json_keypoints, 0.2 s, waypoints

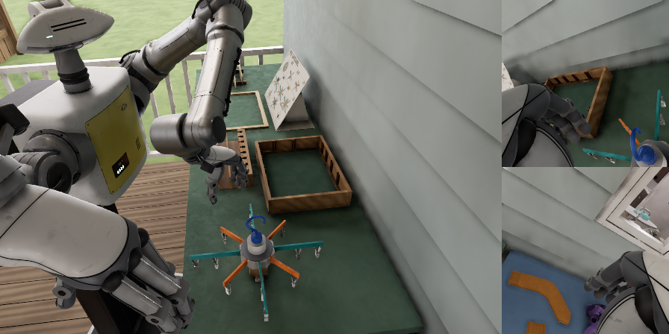R 443 -532 546, 0 0 -100, 100 0 0, 104, tips 9 -10 133, 25 112 135, 7 113 135, -11 113 131. L 428 -82 307, 0 -1 -100, -54 -84 1, 71, tips 11 -7 134, 25 -95 136, 6 -94 136, -12 -95 131. Base. Camera 615 -701 852, -16 79 -59, 98 17 -4
{"right": {"points": [443.5, -532.1, 666.5, 381.4, -531.9, 546.6, 505.1, -531.9, 546.4], "thumb": [8.8, -10.0, 133.1], "index": [24.9, 112.3, 134.9], "middle": [6.5, 112.7, 135.3], "ring": [-11.4, 113.1, 131.3]}, "left": {"points": [428.2, -81.1, 426.8, 403.3, -120.4, 307.2, 452.7, -44.1, 306.4], "thumb": [11.5, -7.2, 133.8], "index": [25.2, -94.5, 135.6], "middle": [6.3, -94.3, 135.5], "ring": [-11.6, -95.3, 131.5]}, "base": [0.0, 0.0, 0.000]}

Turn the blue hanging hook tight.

{"done": true}
